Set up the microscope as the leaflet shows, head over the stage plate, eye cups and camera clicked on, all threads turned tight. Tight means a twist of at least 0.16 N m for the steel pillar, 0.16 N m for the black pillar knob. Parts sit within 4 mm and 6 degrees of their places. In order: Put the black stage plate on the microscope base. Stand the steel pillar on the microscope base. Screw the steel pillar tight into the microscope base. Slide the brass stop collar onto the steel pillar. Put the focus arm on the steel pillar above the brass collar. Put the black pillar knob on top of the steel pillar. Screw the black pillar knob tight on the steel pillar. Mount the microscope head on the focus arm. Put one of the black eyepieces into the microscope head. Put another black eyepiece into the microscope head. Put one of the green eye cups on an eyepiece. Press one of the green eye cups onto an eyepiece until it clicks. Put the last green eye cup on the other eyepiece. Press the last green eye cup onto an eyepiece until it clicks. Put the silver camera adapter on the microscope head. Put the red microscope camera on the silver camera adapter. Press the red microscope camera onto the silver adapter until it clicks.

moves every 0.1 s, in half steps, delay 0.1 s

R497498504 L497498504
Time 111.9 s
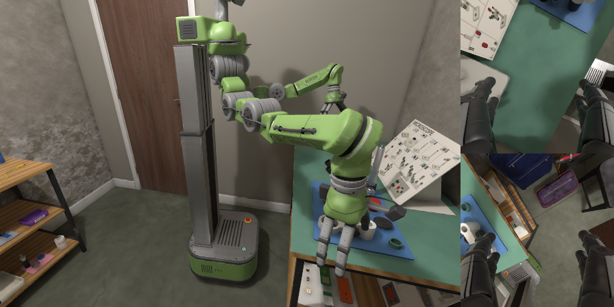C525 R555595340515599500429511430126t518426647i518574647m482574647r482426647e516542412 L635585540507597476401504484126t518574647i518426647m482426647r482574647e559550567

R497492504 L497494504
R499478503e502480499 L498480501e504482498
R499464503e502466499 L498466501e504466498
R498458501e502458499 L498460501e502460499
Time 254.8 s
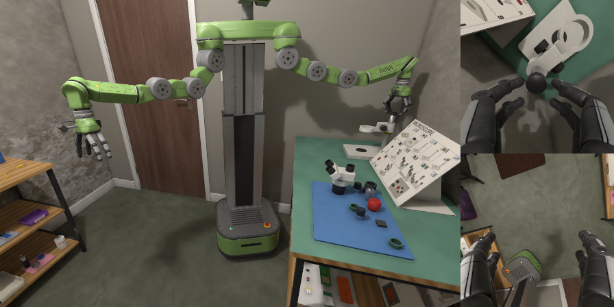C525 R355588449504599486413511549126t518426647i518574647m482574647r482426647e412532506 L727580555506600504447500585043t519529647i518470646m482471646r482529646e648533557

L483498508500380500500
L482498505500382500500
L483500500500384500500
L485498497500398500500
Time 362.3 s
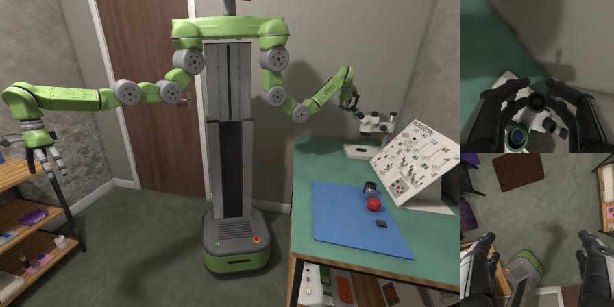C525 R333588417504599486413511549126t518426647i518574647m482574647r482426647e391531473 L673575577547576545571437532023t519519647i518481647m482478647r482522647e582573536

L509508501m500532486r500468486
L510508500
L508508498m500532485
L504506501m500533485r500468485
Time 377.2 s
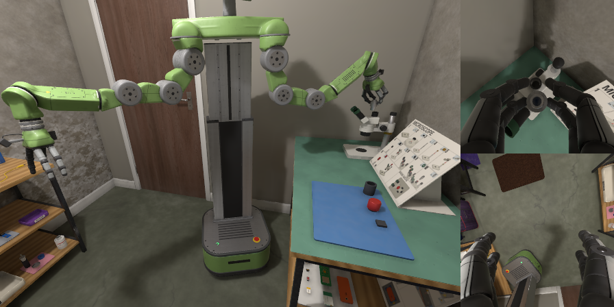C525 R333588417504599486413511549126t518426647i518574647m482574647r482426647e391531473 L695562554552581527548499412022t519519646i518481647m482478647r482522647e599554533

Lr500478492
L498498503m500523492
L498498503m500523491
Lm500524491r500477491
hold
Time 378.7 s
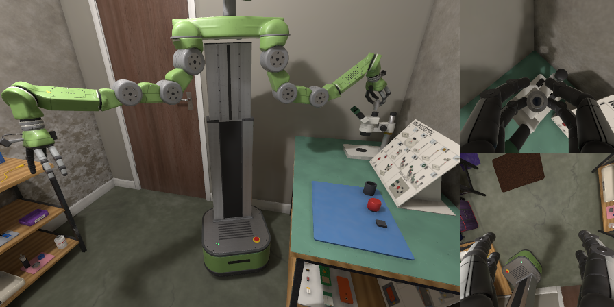C525 R333588417504599486413511549126t518426647i518574647m482574647r482426647e390531473 L702564560552581527548498412022t519519646i518481647m482478647r482522647e603552535

L501508503
L499506502m500529488r500471488
L499506502
L499508502
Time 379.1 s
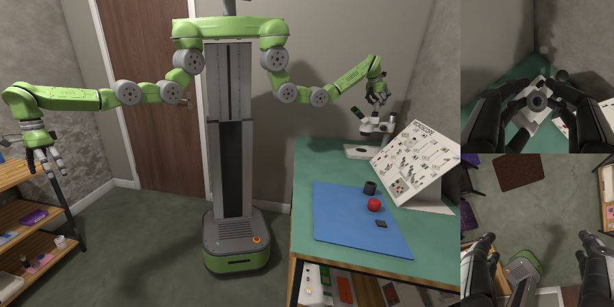C525 R333588417504599486413511549126t518426647i518574647m482574647r482426647e391531473 L704566560553580527548498412022t519519646i518481647m482478647r482522647e604552535

L501510503m500530487r500470487
L501512503
Lm500531487r500469487
L499504502m500531486
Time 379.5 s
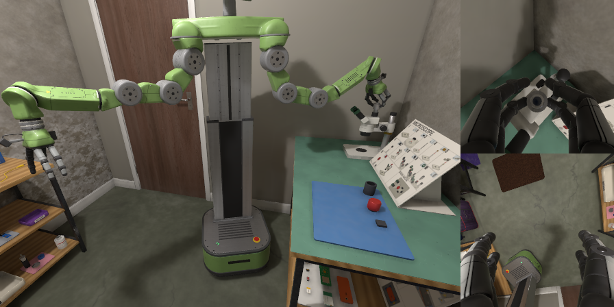C525 R333588417504599486413511549126t518426647i518574647m482574647r482426647e391531473 L704568560553580527548498412022t519519646i518481647m482478647r482522647e603554535

Lr500468486
Lm500532486
hold
L501506503m500532485r500467485
L501516503m500533485
L501524503
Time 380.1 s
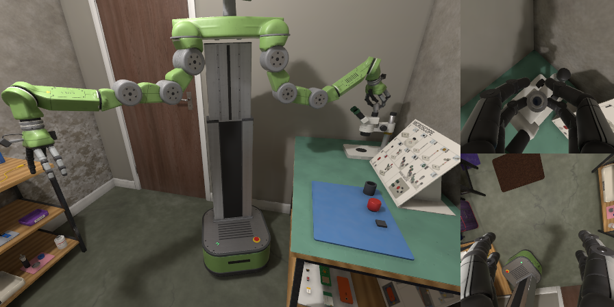C525 R333588417504599486413511549126t518426647i518574647m482574647r482426647e391531473 L704569560553580527548498412022t519519646i518481647m482478647r482522647e603554535

L501522503r500466485
L499514502m500534484r500466484
L499506502r500465484
hold
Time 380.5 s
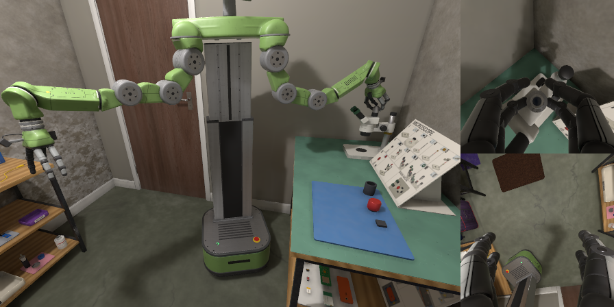C525 R333588417504599486413511549126t518426647i518574647m482574647r482426647e391531473 L704573560553580527548498412022t519519646i518481647m482478647r482522647e602556535

hold
Lt500520500i500486500m500489500r500510500
Lm500485501r500515501
Li500486500m500485501r500515501
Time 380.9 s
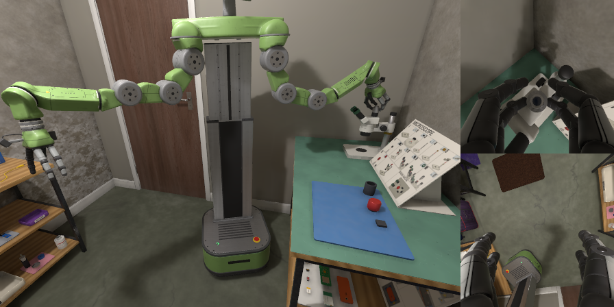C525 R333588417504599486413511549126t518426647i518574647m482574647r482426647e391531473 L704573560553580527548498412039t519530647i518475647m482476647r482524647e602556535

Li500489500m500485500r500515500
L501500503m500492499
Lm500497499r500503499
hold
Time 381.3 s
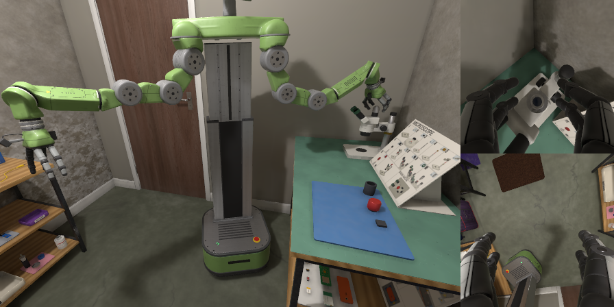C525 R333588417504599486413511549126t518426647i518574647m482574647r482426647e391531473 L704573560553580527548498412062t519539646i518462647m482460647r482541647e602556535

hold
Lm500501500
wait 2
L493482500
L487464494
L478452483
L469456467
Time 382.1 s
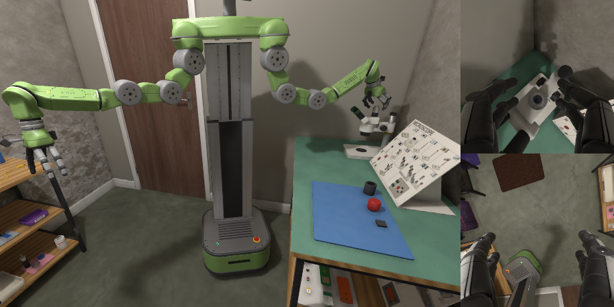C525 R333588417504599486413511549126t518426647i518574647m482574647r482426647e391531473 L702570559553580527548498412062t519539646i518461647m482461647r482540647e602555535

L456470441501504503500
L445488418499508504500
L439506402499512504500
L438516397498516506500
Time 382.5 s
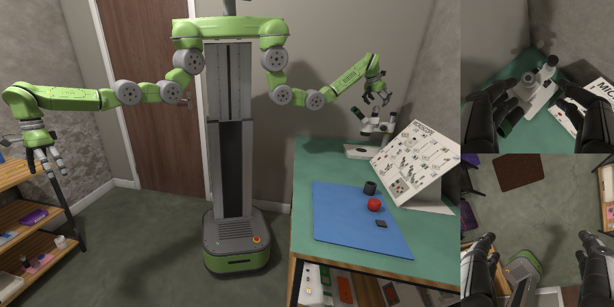C525 R333588417504599486413511549126t518426647i518574647m482574647r482426647e391531473 L694564548553581526546498411062t519539646i518461647m482461647r482540647e597556530

L437526394500520507500
L440530393499524509500
L442536394499528509500
L443538396499530509500
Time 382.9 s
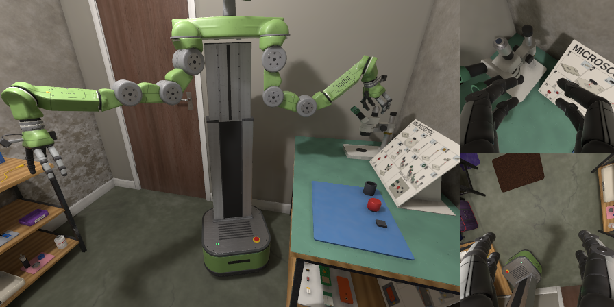C525 R333588417504599486413511549126t518426647i518574647m482574647r482426647e391531473 L681568526553583519533500406062t519539646i518461647m482461647r482540647e586562523

L442542394498532506500
L442542394498534506500
L443544396498536506500
L445546397498536503500
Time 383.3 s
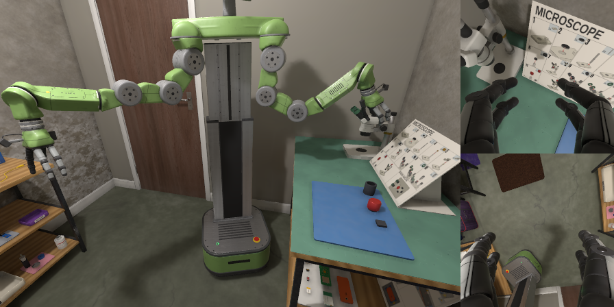C525 R333588417504599486413511549126t518426647i518574647m482574647r482426647e391531474 L669576503553585507511501401062t519539646i518461647m482461647r482540647e576567519

L446550398497536501500
L446550398497536501500
L449552397497536501500
L449554397497536498500
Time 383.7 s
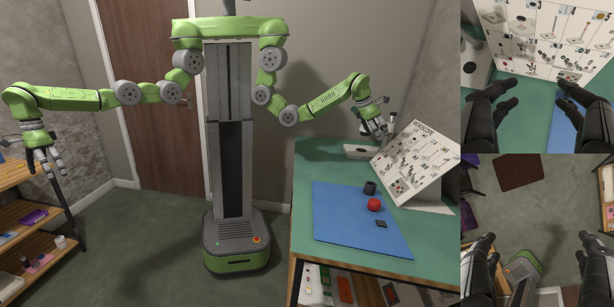C525 R333588417504599486413511549126t518426647i518574647m482574647r482426647e391531474 L659584484552585495489500401062t519539646i518461647m482461647r482540647e567572517

L450556400497534498500
L450556400498530496500
L453560400496528495500
L454562401496526495500
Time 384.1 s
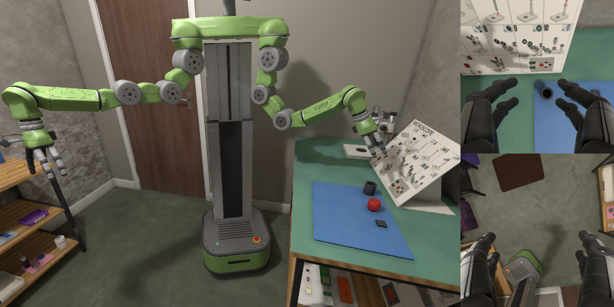C525 R332588417504599486413511549126t518426647i518574647m482574647r482426647e391531474 L648595462550585482466500406062t519539646i518461647m482461647r482540647e561576516

L456566402496522495500
L459568404498518496500
L468568415497512498500
L475564430497508498500
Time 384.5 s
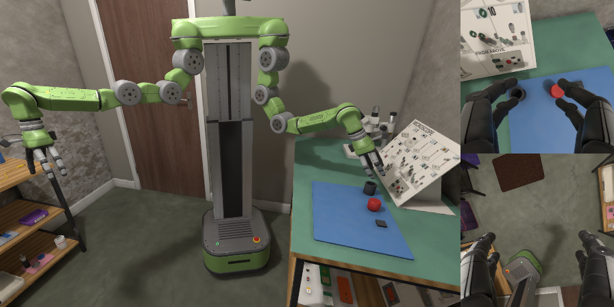C525 R332588417504599486413511549126t518426647i518574647m482574647r482426647e391531474 L638608441550582473451501413062t519539646i518461647m482461647r482540647e558579513

L487558452
L496546471
L502526487497502501500
hold
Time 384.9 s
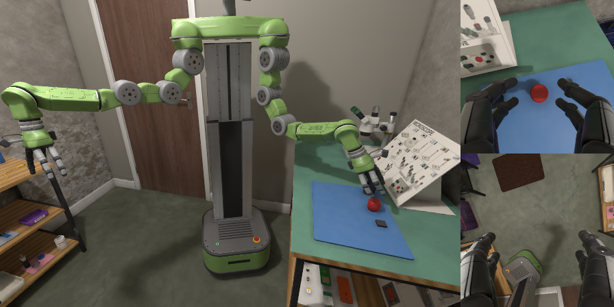C525 R332588417504599486413511549126t518426647i518574647m482574647r482426647e391531474 L633621428549582470447501415062t519539646i518461647m482461647r482540647e559581509

hold
L502500504
hold
hold
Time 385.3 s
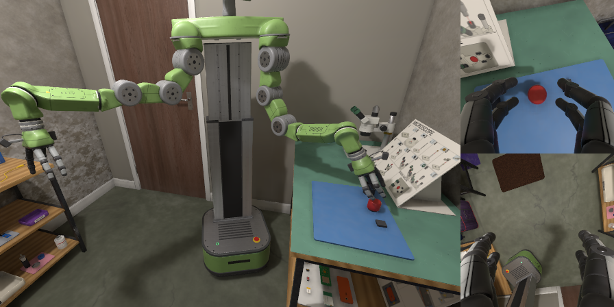C525 R332588417504599486413511549126t518426647i518574647m482574647r482426647e391531474 L633623427549581469446500416062t519539646i518461647m482461647r482540647e559581509

L503500502
L504500501
hold
hold
L501500503
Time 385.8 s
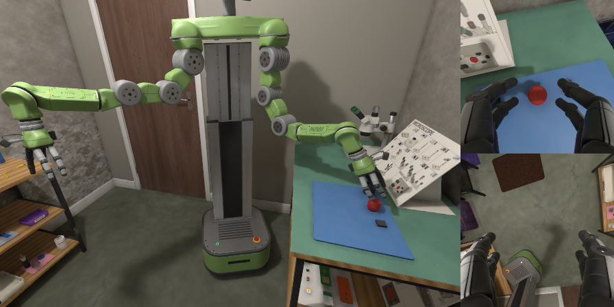C525 R332588417504599486413511549126t518426647i518574647m482574647r482426647e391531474 L634623427549581469446500416062t519539646i518461647m482461647r482540647e559581509

hold
L502508501t500498500i500503500m500503500r500497500
L504524498502502501500t500494500i500509499m500509499r500491499
L508536496t500498500i500503500m500503500r500497500
L511542495499500502500t500501500i500498500m500498500r500501500
L512540496
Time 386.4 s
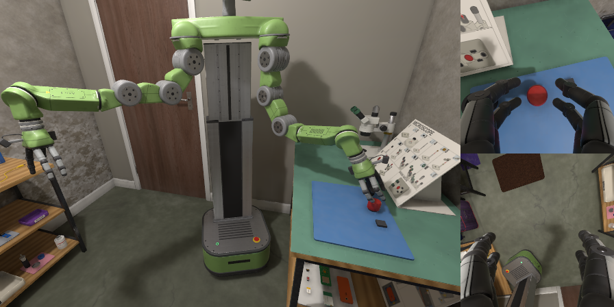C525 R332588417504599486413511549126t518426647i518574647m482574647r482426647e391531474 L634627426549582469446501416053t519535647i518466646m482466646r482534646e560581508

L509532497
L507524500
L506514499r500501500
L504508501
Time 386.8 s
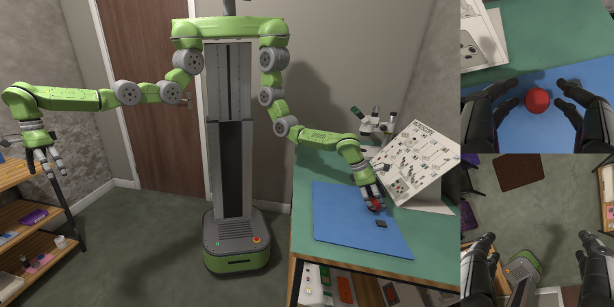C525 R333588417504599486413511549126t518426647i518574647m482574647r482426647e391531474 L636634425548582469446500416059t519537646i518463647m482462647r482537647e561582507

L502504501
hold
hold
hold
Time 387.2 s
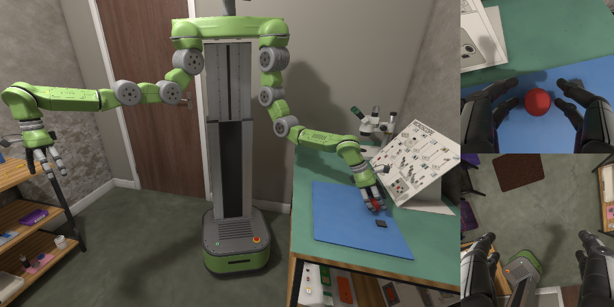C525 R332588417504599486413511549126t518426647i518574647m482574647r482426647e391531474 L636636425548582469446500416059t519537646i518462647m482462647r482538647e561582507

hold
L502498501t500497500i500503500m500503500r500497500
Lt500492500i500508500m500508500r500492500
Lt500488500i500512500m500512500r500488500
Lt500492500i500508500m500508500r500492500
Lt500491498i500514497m500514497r500486497
Lt500480493i500529489m500530489r500470489
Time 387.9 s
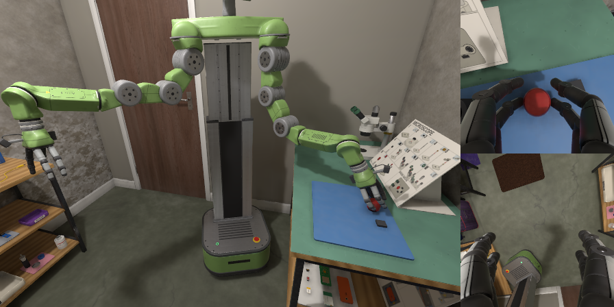C525 R332588417504599486413511549126t518426647i518574647m482574647r482426647e391531474 L636635425548582469446500416039t519527647i518472647m482471647r482529647e561582507

Lt500471487i500540479m500544478r500457478
Lt500482492i500526487m500539482r500461482
Lt500515506i500479509m500504500r500497500
L502494504t500516507r500496501
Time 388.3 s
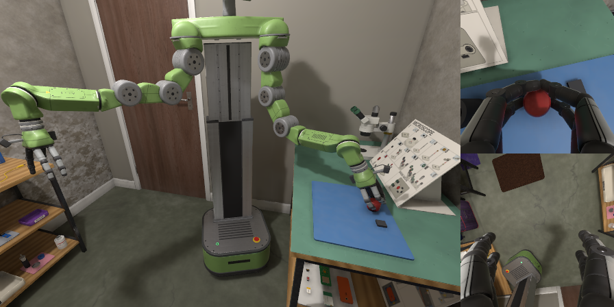C525 R332588417504599486413511549126t518426647i518574647m482574647r482426647e391531474 L636635425548582469446500416000t519508640i518498637m482474646r482526646e561582507

L502478504m500505500
L504458508t500504501m500507499r500493499
L512436525500498500500r500492499
L522422546502496501500m500508499r500491498
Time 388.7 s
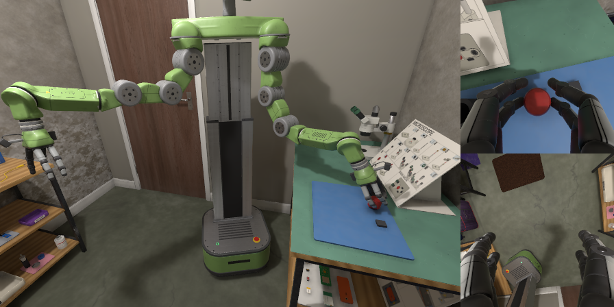C525 R333588417504599486413511549126t518426647i518574647m482574647r482426647e391531474 L636631425548582469446500416030t519524647i518477646m482472647r482528648e561581507

L530416569502490504500m500509499r500490498
L539412585502486504500m500510498r500490497
L544414595501482506500r500489497
L546418599501478506500m500511497r500488497
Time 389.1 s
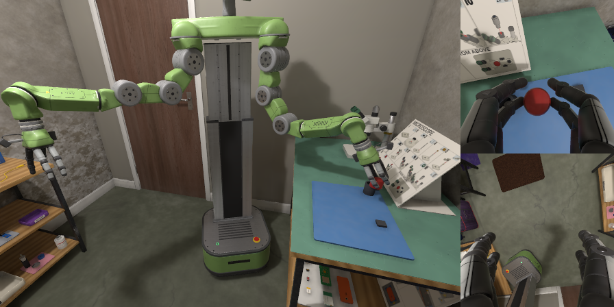C525 R332588417504599486413511549126t518426647i518574647m482574647r482426647e391531474 L641617435549583471450500414031t519523646i518476646m482472648r482528648e561579511

L546424602503472507500m500512497r500488497
L548426603504470505500m500513496r500487496
L549428606504466505500
L549430606504464505500m500514496r500486496
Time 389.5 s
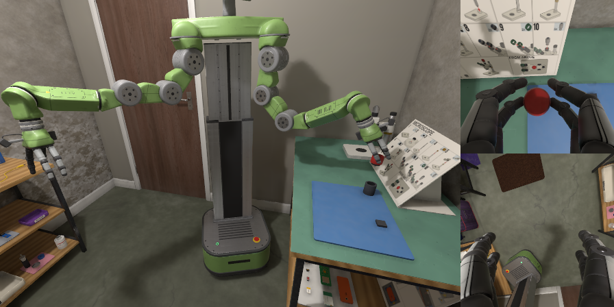C525 R332588417504599486413511549126t518426647i518574647m482574647r482426647e390531474 L650600456550584480464498407031t519523646i518476646m482472648r482527648e564576514

L547430608502462504500m500515496r500485496
L549432609503462502500m500516496
L551434610503460499500m500516495r500484495
L551438610503460499500m500517495
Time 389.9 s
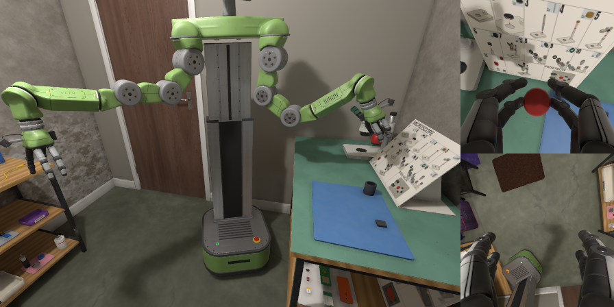C525 R333588417504599486413511549126t518426647i518574647m482574647r482426647e391531474 L659586477551586493488498401031t519523646i518476646m482473647r482527647e571570515

L550438612504462498500r500483495
L550440612504464498500m500518494r500482495
L550442614503464495500m500519494
L552444616502466494500r500481494
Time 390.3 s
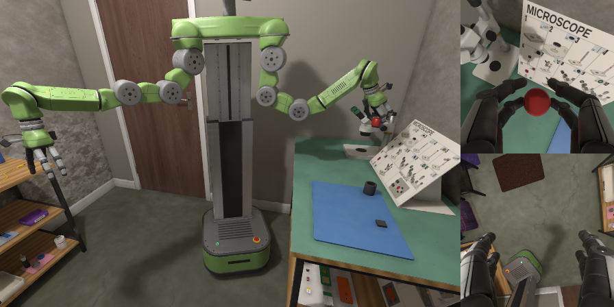C525 R333588417504599486413511549126t518426647i518574647m482574647r482426647e390531474 L670572503551585509518500402031t519523646i518476646m482473647r482527647e579563517

L550448614502470494500m500520494r500480494
L552448616503474492500
L551454617503478492500m500521493r500479493
L551460617502482494500m500522493
